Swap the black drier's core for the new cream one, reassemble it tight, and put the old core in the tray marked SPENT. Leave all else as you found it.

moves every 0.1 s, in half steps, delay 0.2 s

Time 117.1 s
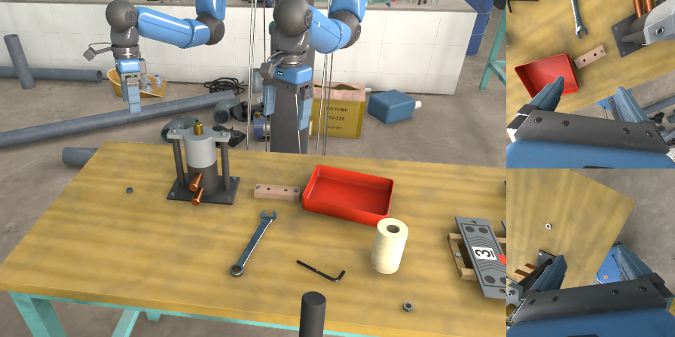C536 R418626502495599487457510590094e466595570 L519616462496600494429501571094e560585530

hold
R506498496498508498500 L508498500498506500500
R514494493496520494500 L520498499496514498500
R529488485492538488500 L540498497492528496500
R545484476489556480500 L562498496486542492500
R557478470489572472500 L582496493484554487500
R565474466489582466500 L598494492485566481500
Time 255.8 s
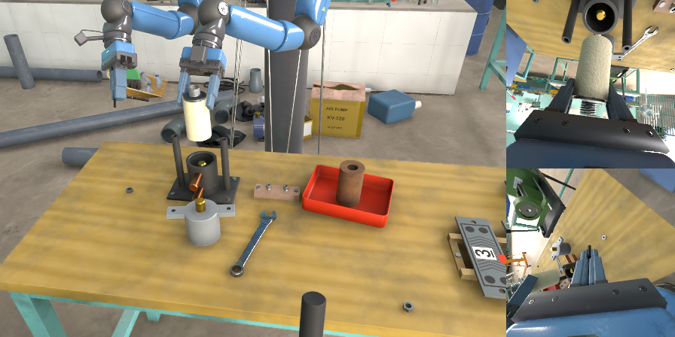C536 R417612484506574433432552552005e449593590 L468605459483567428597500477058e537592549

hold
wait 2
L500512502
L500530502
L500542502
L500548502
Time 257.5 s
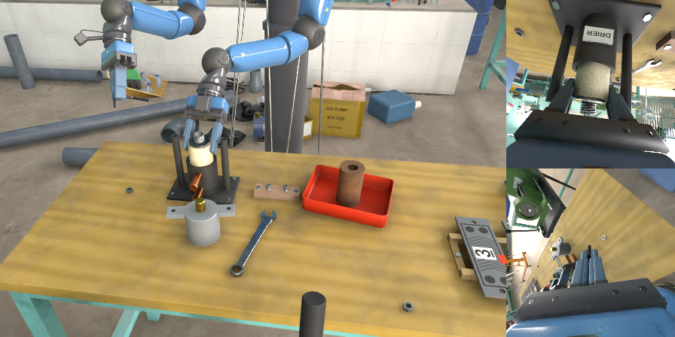C536 R417612484506574433432552552005e449593590 L468637459484567428597500477058e540593551

L500508502
hold
hold
hold
hold
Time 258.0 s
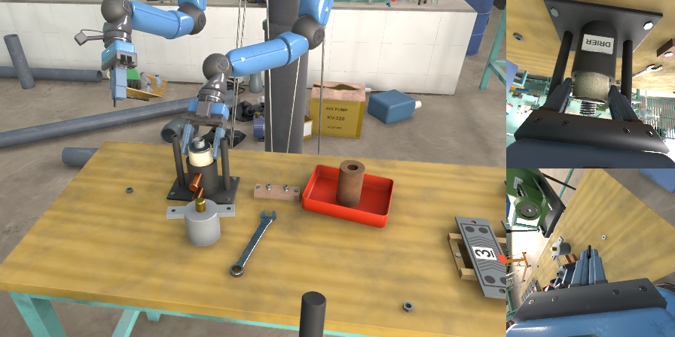C536 R417612484506574433432552552005e449593590 L468639459483567427597500478068e540593551

hold
hold
L504488512
L507474526
L511462538
L512454544
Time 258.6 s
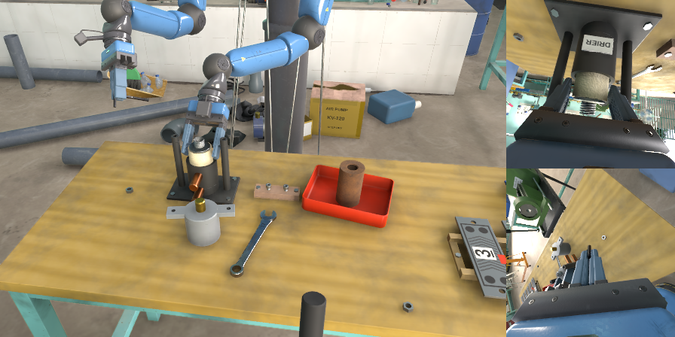C536 R417612484506574433432552552005e449593590 L468636462483567428597501477068e542594553

L510446542
L509440532
L503434518
L502434504502498502500
L503444486509486516500
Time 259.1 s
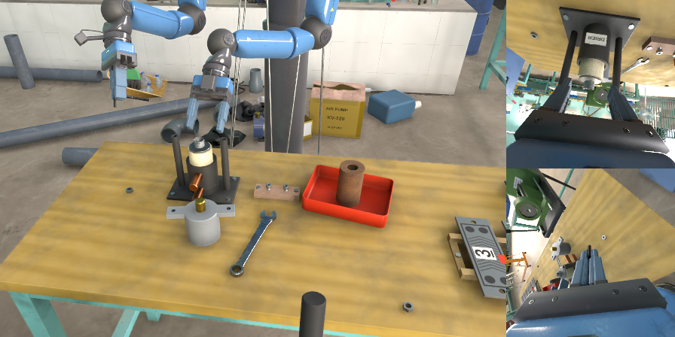C536 R417612484506574433432552552005e449593590 L471623471483567428597501477068e546595558

L505458470517470535500
L508480454524456553500
L510502444532444565495
L510510440536440569500
L510510438536438569474
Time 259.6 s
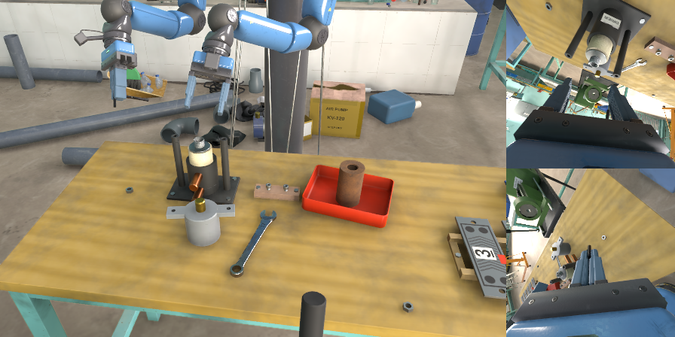C536 R417612484506574433432552552005e449593590 L472612464479572433594532505068e542593552

L510510440536438567500
L508510440538438567500
L508508442542436566500
L510506440542436564500
L510508440544438562500
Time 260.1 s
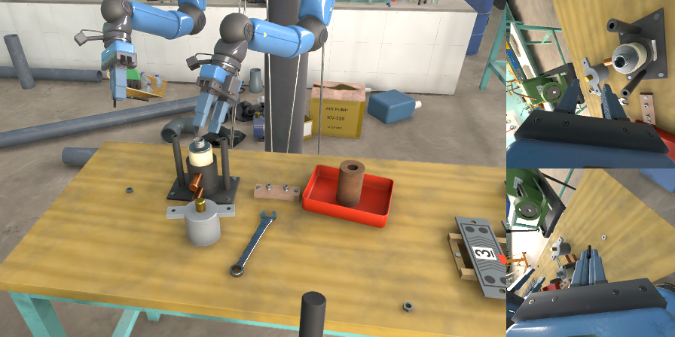C536 R417612484506574433432552552005e449593590 L475616446466576445529564571042e540591540

L508508442546438562500
L508508442548438560500
L508510444548440556500
L508522454540450545500
L505538468529464533500
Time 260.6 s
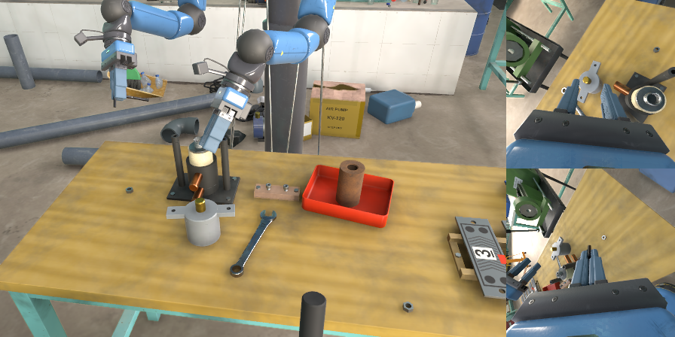C536 R417612484506574433432552552005e449593590 L477618431453575454458527587042e540585527

L503552484515482517500
L502556496506494506500
L500546502
L500532502
L500520502
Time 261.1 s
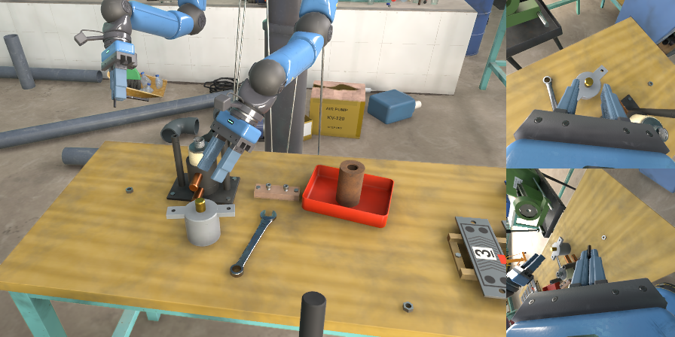C536 R417612484506574433432552552005e449593590 L478631425447573457436499577042e540584523

L500512500
hold
hold
hold
hold
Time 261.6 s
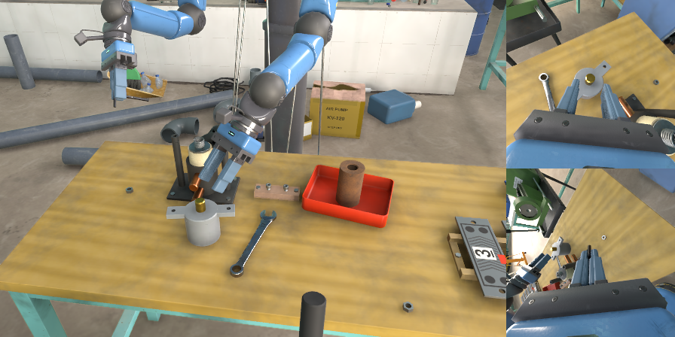C536 R417612484506574433432552552005e449593590 L478634425447573457437500577042e540583523

hold
L494506496500498500500
L488516490
L481524483500498500500
L477530479
L479530481
L483524485
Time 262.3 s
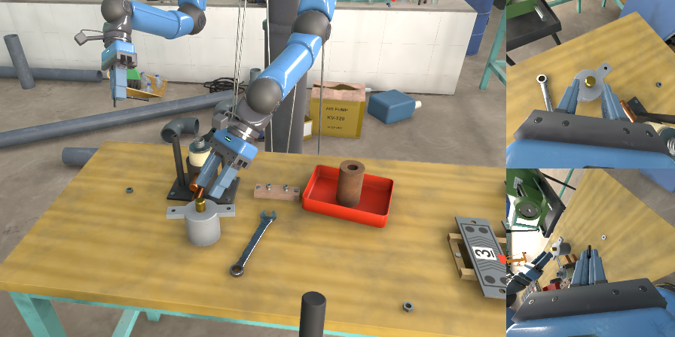C536 R417612484506574433432552552005e449593590 L474638422447573456436499576042e537580518

L486518490
L488512492
L494508496
hold
L502500500500498500500
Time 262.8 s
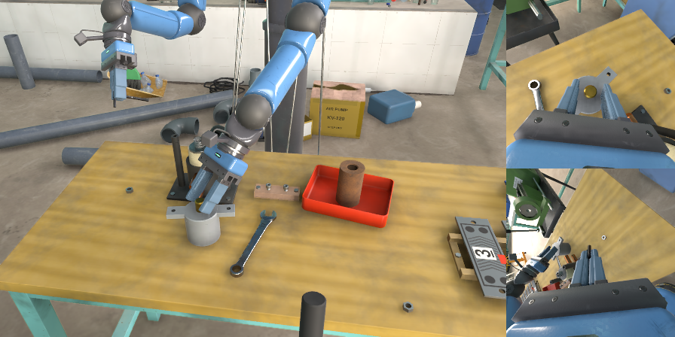C536 R417612484506574433432552552005e449593590 L470644418448573456436500576042e533574512

L502498500500498500469
hold
hold
hold
hold
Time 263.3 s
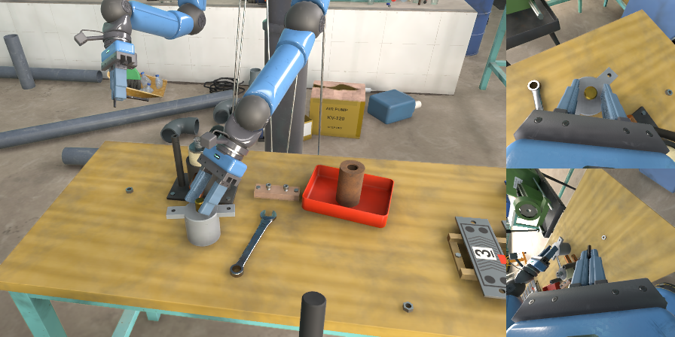C536 R417612484506574433432552552005e449593590 L470644418448573456435499576041e533574512

hold
hold
hold
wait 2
L500482500
L500462500
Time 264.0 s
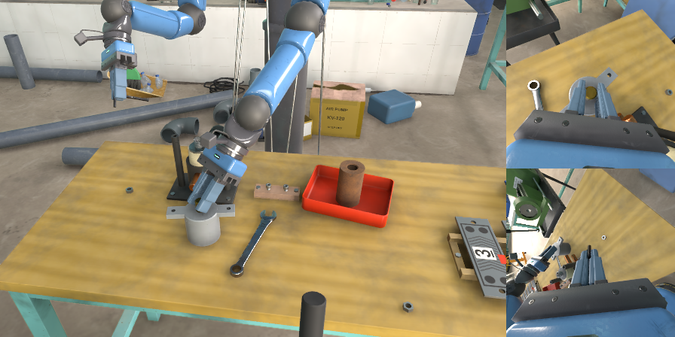C536 R417612484506574433432552552005e449593590 L470644418448573456435500576021e533574512

L498436498
L500416500
L500412506
L498414510496502502500
L495418524498504502500
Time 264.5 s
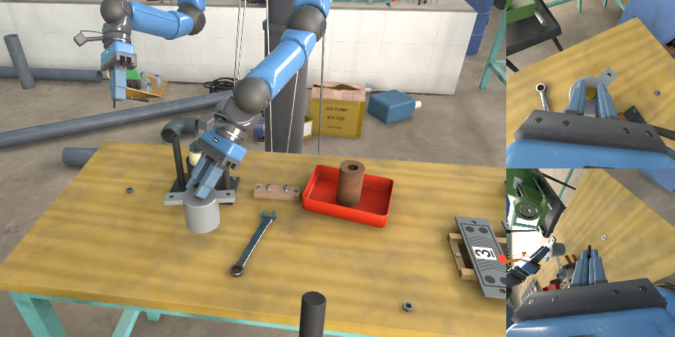C536 R417612484506574434432552552005e449593590 L471630419449574457435499576021e535578516

L495416540498506502500
L492412564498508502500
L489408584498512502500
L489408594498514502500
L491408594498512502500
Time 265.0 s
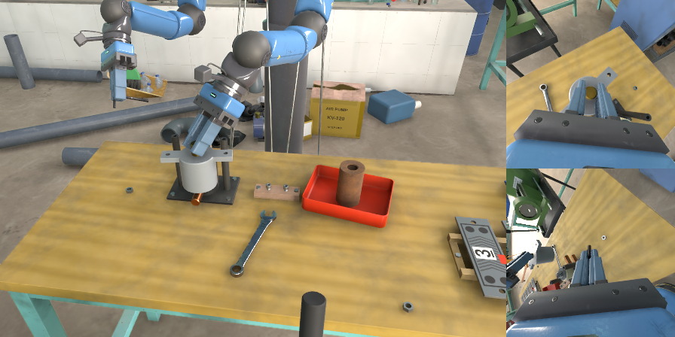C536 R417612483506575434432552552005e449593590 L469609432446574460440500580021e537584525

L489408594498512502500
L489414590498512502500
L491446576498512502500
L494484558498510502500
L497518534
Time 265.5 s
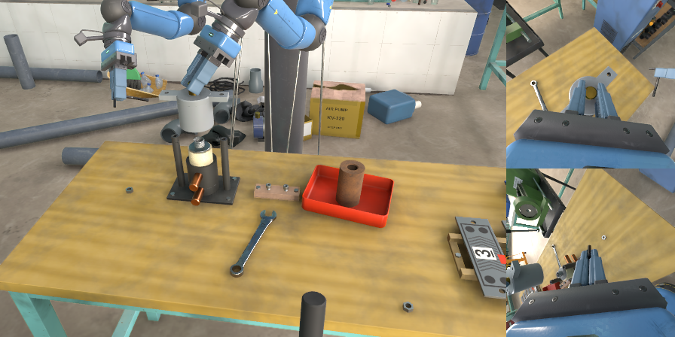C536 R417612484506574433432552552005e449593590 L467590456442574466449500586021e538588534

L499542514
L500554504500500502500
L500552502
L502542504
L502528504
